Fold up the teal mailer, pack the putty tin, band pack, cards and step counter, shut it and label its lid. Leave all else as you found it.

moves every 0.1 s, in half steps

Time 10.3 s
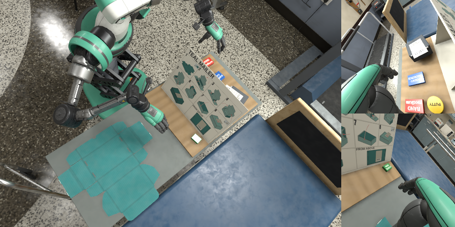C568 R510745336500600499589499455096t515488623i521606624m504606625r487607622l472604602e414738335 L579727438501600500411501546096t515512623i521394624m504394625r487393622l472396602e549719525

hold
R499492501 L499492501
R499478501e497484503 L496478501e497500491
R499462501499500499500e496466507 L496460501499500499500e492492486
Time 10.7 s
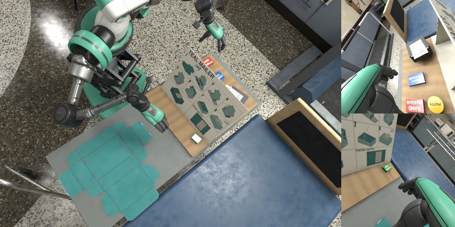C568 R510742336501600499589499455096t515488623i521606624m504606625r487607622l472604602e414737335 L579724438501600500411501546096t515512623i521394624m504394625r487393622l472396602e549719524

R496446501e494452508 L496446501e488474487
R494444503e501456507 L497444503e488470484
R500446500e506458506 L500446500e488468484
R503456500500500500500e503460509 L501456499e487468490
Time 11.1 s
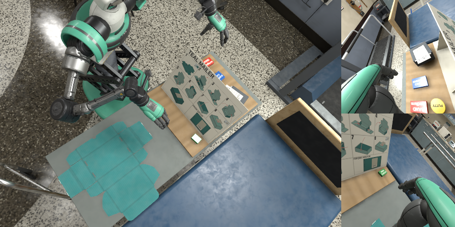C568 R509730337501600499589498454096t515488623i521606624m504606625r487607622l472604602e414727336 L578712438501600499411502545096t515512623i521394624m504394625r487393622l472396602e547712521

R503460500e500462508 L500460500e486466494
R500458500e500460508 L500460500e487466493
R500462500e500462508 L500462500e487468493
R500464500e500464508 L500464500e486472491
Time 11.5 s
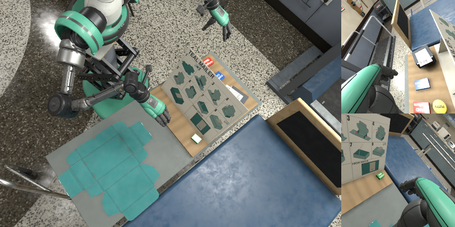C568 R510722337501600499589498455096t515488623i521606624m504606625r487607622l472604602e415718338 L578703438501600499411501546096t515512623i521394624m504394625r487393622l472396602e544705519

R501464499e500464508 L501464499e487472490
R501470501501500501500e500466508 L503470497e486476488
R501482501e497472508 L501484499e487488490
R501494499e497488506 L503496500501500501500e492502491
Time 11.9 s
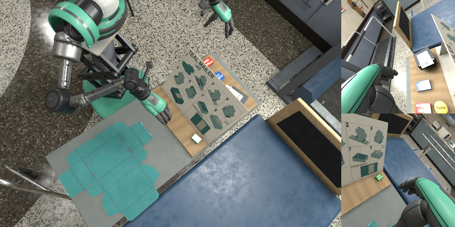C568 R510716337501600499589499454096t515488623i521606624m504606625r487607622l472604602e415711340 L579698438501600499411501545096t515512623i521394624m504394625r487393622l472396602e541700517

Le497508494
L501502499
hold
R499496501
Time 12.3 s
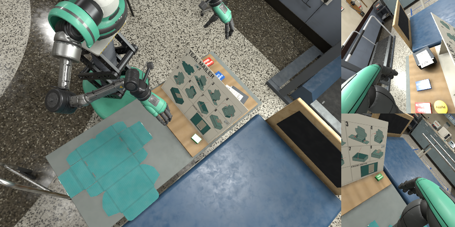C568 R510717336500600500589499455096t515488623i521606624m504606625r487607622l472604602e415711340 L579699438500600500411500546096t515512623i521394624m504394625r487393622l472396602e541701516

E496502
E477511
E446527
E412544
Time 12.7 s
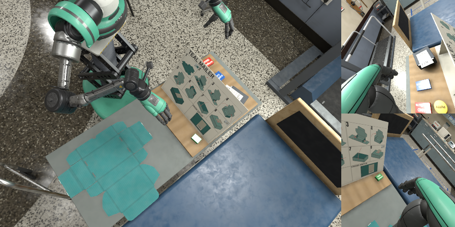C568 R510717337501600499589499455096t515488623i521606624m504606625r487607622l472604602e414711340 L579699438500600500411500546096t515512623i521394624m504394625r487393622l472396602e541701516

E387557
E376562
E383558
E406546
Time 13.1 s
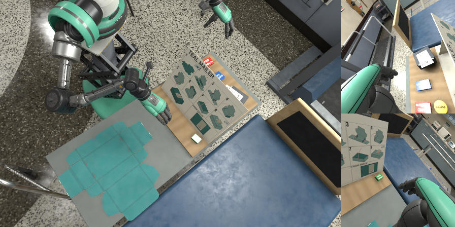C568 R510717337501600499589499455096t515488623i521606624m504606625r487607622l472604602e414711340 L579699438500600500411500546096t515512623i521394624m504394625r487393622l472396602e541701516

E442529
hold
hold
hold
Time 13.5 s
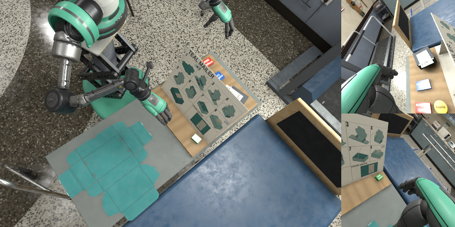C568 R510717337501600499589499455096t515488623i521606624m504606625r487607622l472604602e414711340 L579699438500600500411500546096t515512623i521394624m504394625r487393622l472396602e541701516

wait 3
E502500
E517501
E545503
E579506
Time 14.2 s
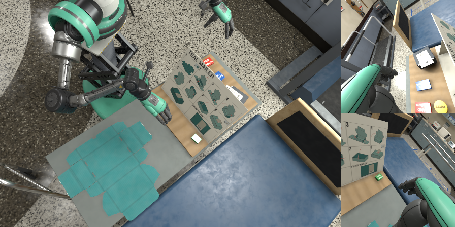C568 R510717337501600499589499455096t515488623i521606624m504606625r487607622l472604602e414711340 L579699438500600500411500546096t515512623i521394624m504394625r487393622l472396602e541701516

E609509
E629510
E633510
E622509
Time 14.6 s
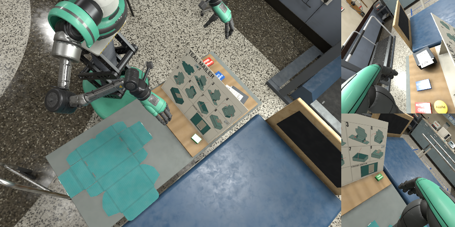C568 R510717337501600499589499455096t515488623i521606624m504606625r487607622l472604602e414711340 L579699438500600500411500546096t515512623i521394624m504394625r487393622l472396602e541701516

E596508
E560505
hold
hold
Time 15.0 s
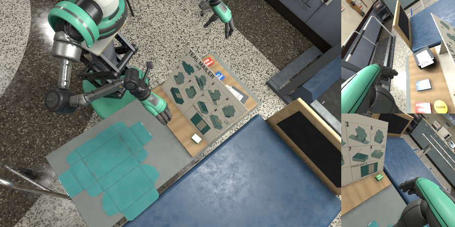C568 R510717337501600499589499455096t515488623i521606624m504606625r487607622l472604602e414711340 L579699438500600500411500546096t515512623i521394624m504394625r487393622l472396602e541701516

hold
hold
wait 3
B499497498
B498491495
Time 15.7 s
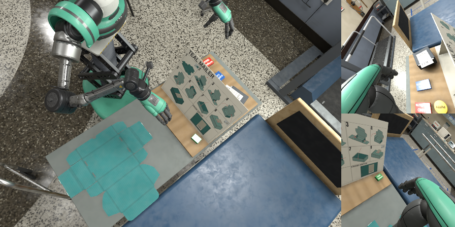C568 R510717336500600499589499454096t515488623i521606624m504606625r487607622l472604602e414711340 L579699437500600500411500546096t515512623i521394624m504394625r487393622l472396602e541701515

B497484490
B496477486
B494470482
B493465479
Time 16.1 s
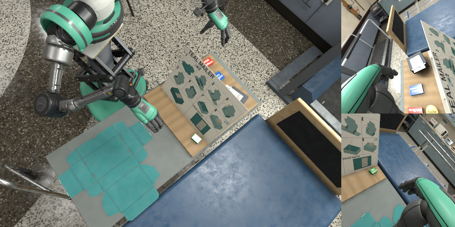C568 R499717326500600499587499451096t515488623i521606624m504606625r487607622l472604602e403711333 L572699424500600500413500549096t515512623i521394624m504394625r487393622l472396602e537701504

B491460475
B490455472
B489451470
B489449468
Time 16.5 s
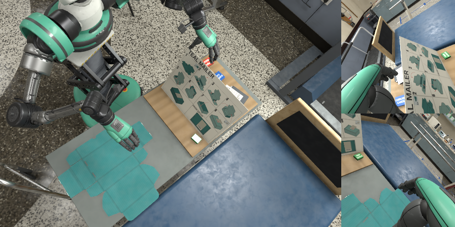C568 R475716307500600499583499444096t515488623i521606624m504606625r487607622l472604602e381711321 L556699399500600500417500556096t515512623i521394624m504394625r487393622l472396602e527701481

B488446466
B488445466
B488444466
B488445466
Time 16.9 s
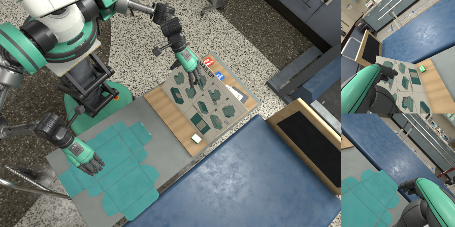C568 R443717284500600499577499436096t515488623i521606624m504606625r487607622l472604602e351711309 L533699368500600500423500564096t515512623i521394624m504394625r487393622l472396602e513701453

B488446466
B488448468
B489451470
B491455472
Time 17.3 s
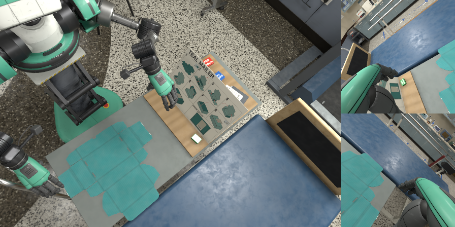C568 R411717267501600499570499429096t515488623i521606624m504606625r487607622l472604602e321711300 L508699341500600500430500571096t515512623i521394624m504394625r487393622l472396602e496701427

B492460475
B493465478
B494471482
B495477486
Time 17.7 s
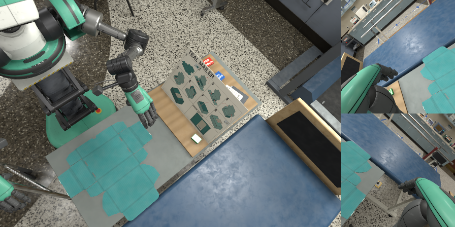C568 R387717256501600499565499424096t515488623i521606624m504606625r487607622l472604602e301711296 L489699324501600500435500576096t515512623i521394624m504394625r487393622l472396602e484701411

B496484490
B498490494
hold
hold
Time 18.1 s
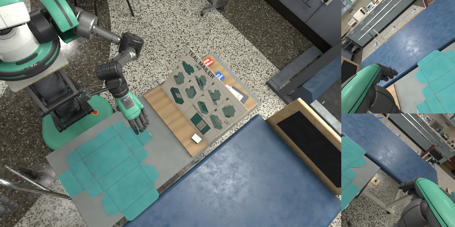C568 R380717254501600499564499423096t515488623i521606624m504606625r487607622l472604602e294711295 L483698319501600500436500577096t515512623i521394624m504394625r487393622l472396602e480701406

hold
hold
hold
hold
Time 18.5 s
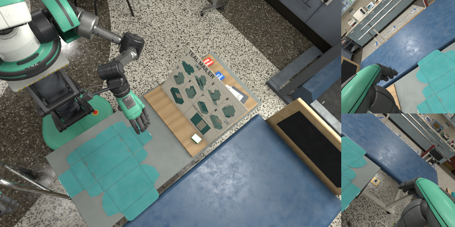C568 R381717254500600499564499423096t515488623i521606624m504606625r487607622l472604602e294711295 L484699320500600500436500577096t515512623i521394624m504394625r487393622l472396602e480701406

Li499500500m500504500
Li498500500m500524497r500516501l500505502
Li496500500m501551480r500544493l502529507
Li495500500m502555456r502562465l506558491
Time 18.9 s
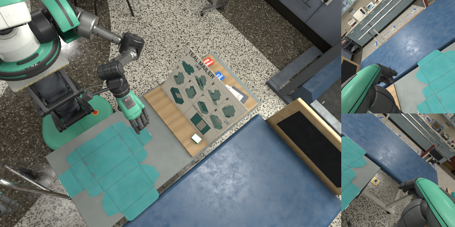C568 R381717254500600499564499423096t515488623i521606624m504606625r487607622l472604602e294711295 L484699319500600500436500577089t515512623i519394624m504421621r487413622l472405606e480701406

Lm502534456r503548448l507559463
Lm501512473r502520457l505533455
Lr501504481l501506468
Lm500501495l500499489
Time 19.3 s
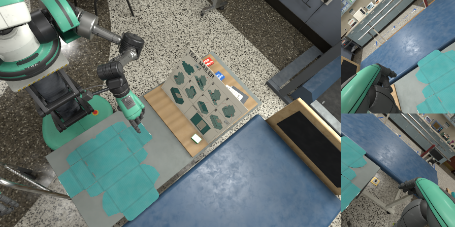C568 R381717254500600499564499423096t515488623i521606624m504606625r487607622l472604602e294711295 L484699319500600500436500577071t515512623i515396624m506456578r490459571l479461565e480701406

Lr500500498
Ri499500500m500496500 Lr500499495l500501497
Ri497500500m500476497r500484501l500495502 Lr500500498l500500498
Ri496500500m501449480r500456492l502471507 Lr500500498l500500498
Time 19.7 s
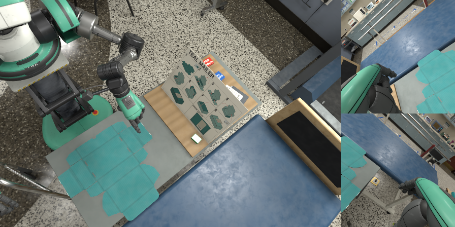C568 R381717254500600499564499423096t515488623i520606624m504599625r487603622l472603603e294711295 L484699319500600500436500577071t515512623i515396624m506456574r490460567l479461561e480701406

Ri495500500m502445456r502438465l506442491 Lr500500499
Rm502466456r503452448l507442463
Rm501488473r502478457l505467455
Rl501493467
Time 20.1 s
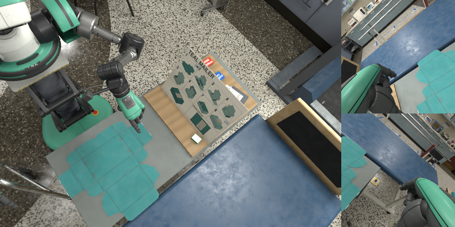C568 R381717254500600499564499423072t515488623i515605624m506545579r490540574l479538574e294711295 L484699319500600500436500577071t515512623i515396624m506456574r490460566l479461560e480701406

Rm500499495r500500495l500500489
Rr500500498l501500498
Rr500500498l500500498
hold
Rr500500498l500500498
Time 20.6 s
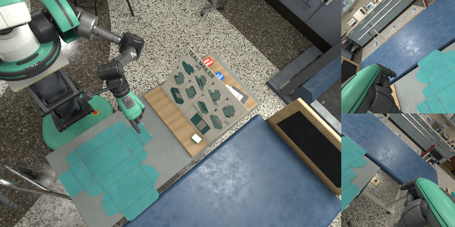C568 R381717254500600499564499423072t515488623i515605624m506544574r490539567l478539560e294711295 L484699319500600500436500577071t515512623i515396624m506456574r490460566l479461560e480701406

Rr500501499
Rr500501499
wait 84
R535524499505500499500t500501500i500496501 L510540490499500506500t500499500i500501500
R568550498509500496500t500506502i500488502 L522582478497498512500t500494501i500507501
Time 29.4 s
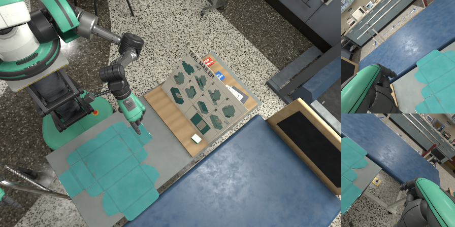C568 R385720254501600502564501423070t515489623i515603624m506544574r490540566l479539560e297712294 L485704318497600499436499577069t515511623i515399625m506456574r490460566l479461560e480702407

R587564497512500495500t500512501i500483497 L532604472496498516500t500488502i500511501
R587562497513502494500t500514501i500486495 L532602472495498516500t500486500i500509499
R583560497513502494500t500511498i500495498 L527600474495498516500t500487496
R580560497511500493500t500509493i500498497 L524598475496498514500t500491494i500505494
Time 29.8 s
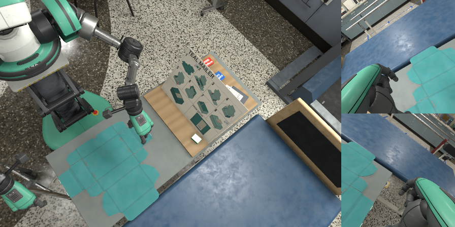C568 R404733253505599512563506423047t515504624i515588622m506544574r490540566l479539560e311720293 L491726312485599497436493576046t515495622i515411625m506456574r490460566l479461560e477712409

R582560498510500494500t500507499i500493497r500500499l500500499 L526598475496498514500t500492500i500508500m500500499r500500499l500500499
R584562498512502495500t500497501i500499497r500500499 L527600474495498516500t500502502i500501497m500501500
R585562496513502494500t500500498r501500500 L528600472494498515500t500500497i500500496
R583562497511502493500t499500496r500500501 L527600474495498513500t500492496i500506499m500500499r500500499e485522487
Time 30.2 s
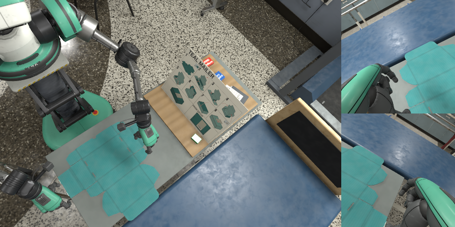C568 R422747253509597521563511424044t516506621i515585619m506544574r490540566l478539559e326725294 L496747306474596494436488576041t516492621i516415620m506457574r490460566l478461559e474720408

R581560496510502494500t497502496 L527598474496498514500t499501497i499499497m500499500r500500501
R581560496510502494500t500501498 L523592476496498514500t499502498r500500501
R583562497511500493500 L515558486t499504499m500500501
R575558497511500493500t501500499 L506518494496500502500
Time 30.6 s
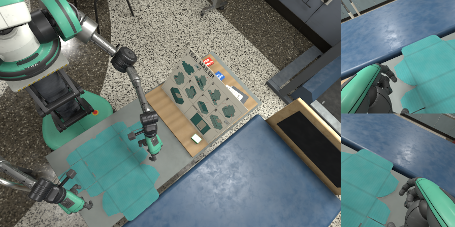C568 R440760252513595530564515425042t515508618i515586619m506544574r490540567l478539559e342726297 L500763301467594492436484575042t514492618i515414619m506456574r490460566l478461559e470723403

R547536499 Lt500501500
R516512500501502498500
Lt501500500
hold
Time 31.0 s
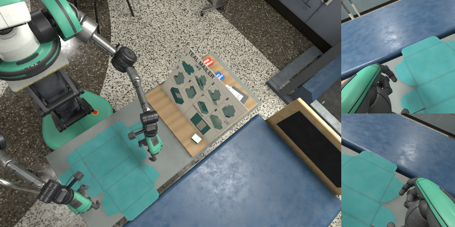C568 R444763252514594531564516425042t515508618i515586619m506544574r490540567l478539559e349725298 L500763301466594491437485576042t515492618i515414619m506456574r490460566l478461559e470723403

hold
hold
L502500501
L502498501
hold
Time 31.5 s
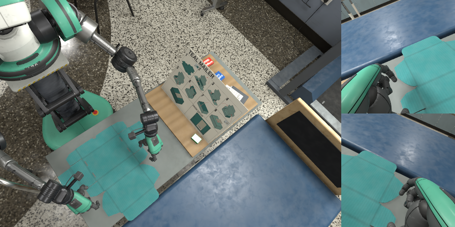C568 R444763252514594531564516424042t515508618i515586619m506544574r490540567l478539559e348726298 L500763302466594491436484576042t515492618i515414619m506456574r490460566l478461559e470723403

hold
hold
R497526505 L495526504
R493554512 L491554508
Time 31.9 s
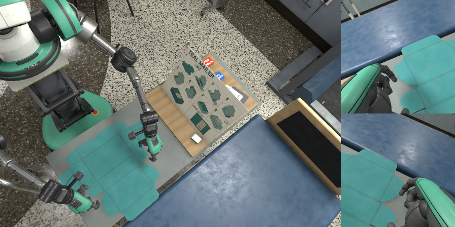C568 R443767253514594531564516424042t515508618i515586619m506544574r490540567l478539559e348726299 L500766302467594491436484576042t515492618i515414619m506456574r490460566l478461559e470724404

R491568516 L487568511
R492562514 L490562510
R495548509 L492550507
R500534504 L494534503
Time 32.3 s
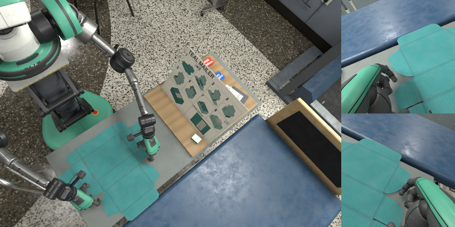C568 R442778255514594531564516425042t515508618i515586619m506544574r490540567l478539559e346731302 L498778304466594491437485576042t515492618i515414619m506456574r490460566l478461559e467729406

R501526503 L497526501
R501524503 L497524501
R501514503 L498514499
hold
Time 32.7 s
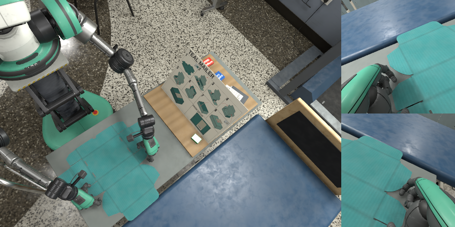C568 R442782255515594531564515424042t515508618i515586618m506544574r490540567l478539559e347732303 L498781304467594490436486576041t515492618i514415618m506456574r490460566l478461559e466730405

L497510501i501499501
Ri500500501
L496508500i501499502
R497502510 L491502492
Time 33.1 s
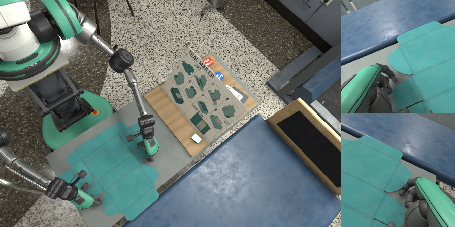C568 R442781256515594530564514424042t515508618i515586618m506544574r490540567l478539559e347732303 L498781304468594490436486576041t515492618i515415618m506456574r490460566l478461559e466730406

R494498515i500501501 L484496484
R499502518 L481500485i500498501
R504506516 L483506490
R508508518 L481508494
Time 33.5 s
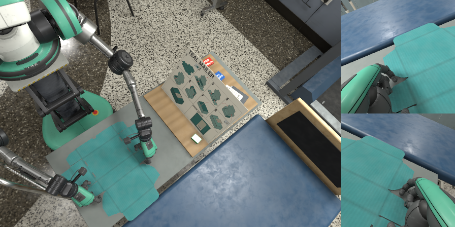C568 R442781259515594530564515424043t515508618i515587619m506544574r490540567l478539559e345734303 L495781301467594490436486576042t515492618i515414619m506456574r490460566l478461559e466730404

R506508517 L476508493
R490508510 L471508490
R468508500i501499500 L465508485
R449508492 L454508480i501500500
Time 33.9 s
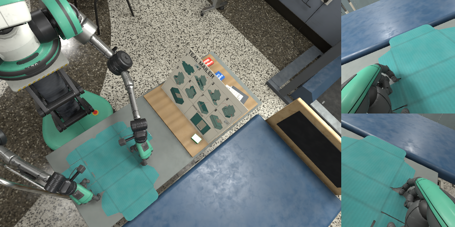C568 R439781260515594530564514424043t515508618i516587619m506544574r490540567l478539559e342735304 L489781298467594490436486576042t515492618i515414619m506456574r490460566l478461559e464731403

R437508489e443506490 L444508477e491504488
R431508488i499499501 L439508474
R429506487 L439508474
R429506487i498499501 L439506474
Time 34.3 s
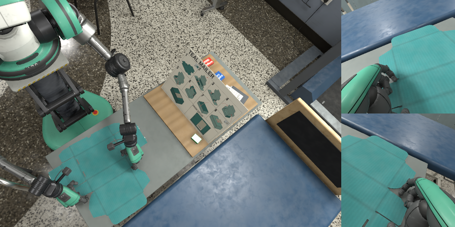C568 R425781258515594530564514424042t515508618i516585619m506544574r490540567l478539559e330736303 L477781293467594490436486575042t515492618i515414619m506456574r490460566l478461559e462732401

R433508489 L442506476
R440508491i498500500 L447506479
R453508494 L457506482
R471508495i498501500 L475506491
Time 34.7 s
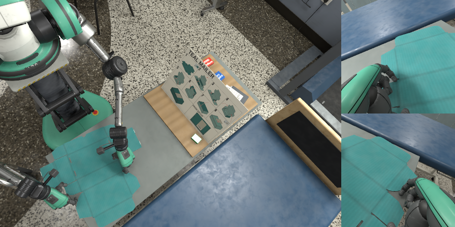C568 R415781256515594530564514424042t515508618i515585619m506544574r490540567l478539559e319736303 L468781289467594490436486576042t515492618i515414619m506456574r490460566l478461559e459734398

hold
L496506500i500501501
hold
B500500501
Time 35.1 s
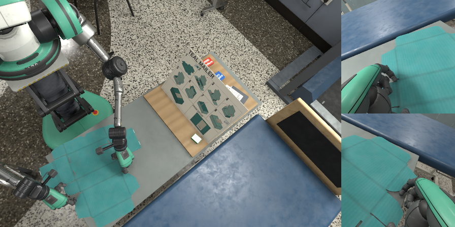C568 R414781256515594530564514425042t515508618i515585619m506544574r490540567l478539559e318736303 L468781289467594490436486576042t515492618i515413619m506456574r490460566l478461559e459734397

R496508500 Li500501500 B496496507
Ri499502500 B490487518
Li499502500 B484478531
B478470542
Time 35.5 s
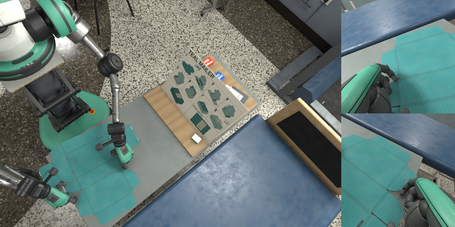C568 R415781258513594531568514428043t515508618i513587618m506544574r490540567l478539559e317736300 L466781295468594488432486572042t516492618i516413619m506456574r490460566l478461559e452734402

Li498502500 B474465550
Ri501500501 B473461554
B473461554
Ri502499501 B474464551
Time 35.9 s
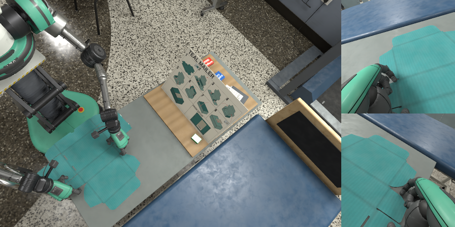C568 R417781267508594532579514440043t515508618i514587618m506544574r490540567l478539559e313736293 L461781311470594483421485560042t515492618i515414619m506456574r490460566l478461559e432734414

B478469544
B483476535
Ri501499501 B489485523
B495494510
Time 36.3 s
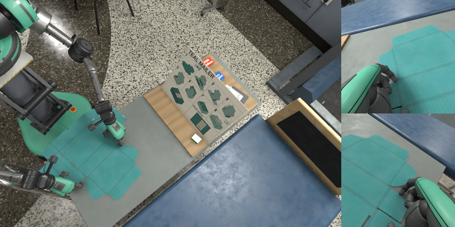C568 R417781271505594533584514448042t515508618i515586619m506544574r490540567l478539559e312736287 L458781320472594481416485552041t515492618i514414619m506456574r490460566l478461559e417734420

hold
Li500501501
L503506503
hold
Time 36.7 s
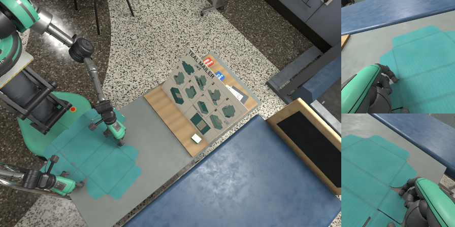C568 R418781272505594533584514447042t515508618i516585619m506544574r490540567l478539559e312736287 L458781320471594481416485553040t515492618i515416619m506456574r490460566l478461559e417734420

Li499498501
Li499498500
Li499498500
Li499497500
Ri499501500
R501500499500500500500i499502500 L501500499500500500500i499497500
Re498484486 Li499496500
